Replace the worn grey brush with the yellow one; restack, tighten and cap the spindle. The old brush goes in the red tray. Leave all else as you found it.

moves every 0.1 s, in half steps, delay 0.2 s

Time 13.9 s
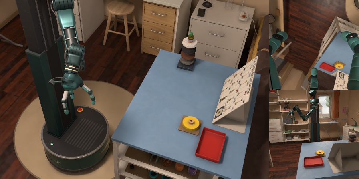C545 R446782508516596476548514587131t500426652i564537653m436537653e433782578

B500500581
B500500583
B499500584
B499500585
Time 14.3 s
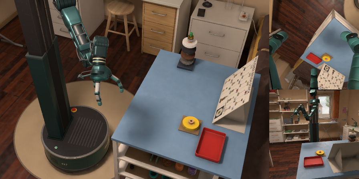C545 R475782524520596479528514595131t500426652i564537653m436537653e445782588

B499500585
B499500584
B499500582
B500500581
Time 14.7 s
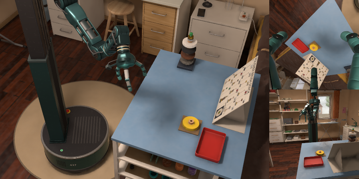C545 R507783554525596486500514599131t500426652i564537653m436537653e462782609

B500500579
B499500576
B499500572
B500500568
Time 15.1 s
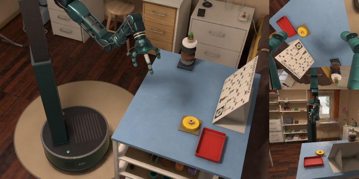C545 R526783585528596493476514596131t500426652i564537653m436537653e469782627

B500500563
B499500559
B499500554
B500500548
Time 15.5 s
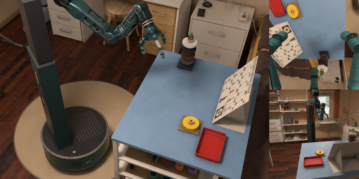C545 R536782614529596498457514589131t500426652i564537653m436537653e471782644

B500500542
R500502498 B500500536
B499500530
B500500523
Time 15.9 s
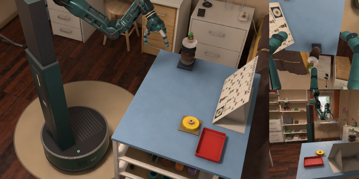C545 R539782635529596502445514582131t500426652i564537653m436537653e471782655

B500500517
R500502496 B500500510
R500502498 B501500502
B506500491
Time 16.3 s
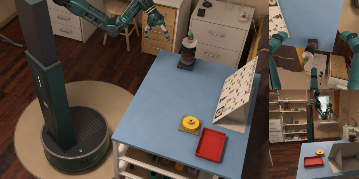C545 R540782645529596504440514579131t500426652i564537653m436537653e471782659

B514500478
R502504500 B523499464
R506506502 B531499452
B538498443
